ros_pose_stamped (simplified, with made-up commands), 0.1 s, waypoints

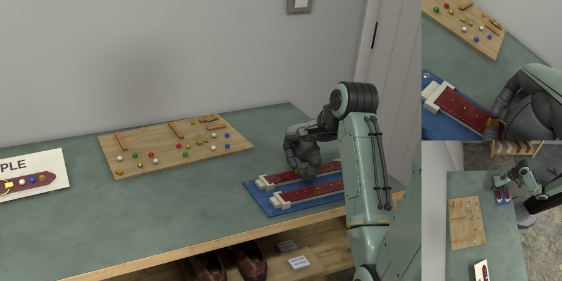R 477 -241 870, 0 0 -100, 93 -36 0, 7, tips 22 37 128, 24 75 131, 8 52 88, -13 48 78. Base. Camera -10 431 1393, 68 -56 -48, -64 -77 -1
pose: {position: {x: 0.4766, y: -0.2411, z: 0.8700}, orientation: {x: -0.825, y: -0.565, z: -0.002, w: 0.001}}
gripper: {position: 0.0074}
thumb: {thumb_x: 0.0218, thumb_y: 0.0372, thumb_z: 0.1284}
index: {index_x: 0.0236, index_y: 0.0750, index_z: 0.1310}
middle: {middle_x: 0.0084, middle_y: 0.0523, middle_z: 0.0877}
ring: {ring_x: -0.0134, ring_y: 0.0484, ring_z: 0.0782}
base: {forward: 0.0000, left: 0.0000, turn_left: 0.000}

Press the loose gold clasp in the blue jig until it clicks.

gripper: {position: 0.0075}
thumb: {thumb_x: 0.0219, thumb_y: 0.0369, thumb_z: 0.1284}
index: {index_x: 0.0234, index_y: 0.0748, index_z: 0.1309}
middle: {middle_x: 0.0084, middle_y: 0.0524, middle_z: 0.0892}
ring: {ring_x: -0.0134, ring_y: 0.0484, ring_z: 0.0789}
base: {forward: 0.0000, left: 0.0000, turn_left: 0.001}
